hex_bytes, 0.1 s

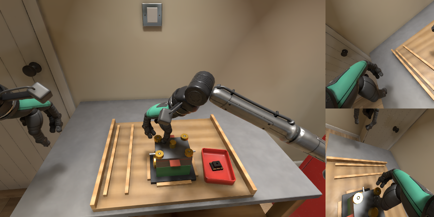R -12 353 357, -1 100 0, -80 0 60, 31, tips 15 23 124, 24 69 125, 6 70 125, -10 40 66, -21 39 59. L -292 300 307, 0 100 0, 10 0 -100, 35, tips 15 -22 125, 24 -72 126, 7 -72 126, -10 -41 66, -21 -39 59. Base. Camera 485, 1 57 82, 100 -1 0

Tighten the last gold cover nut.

800800800800800800BF78008268008007E68008007E6800800800800800800800800800800800800800A27800800800800800800800800800800800800800800800800800800
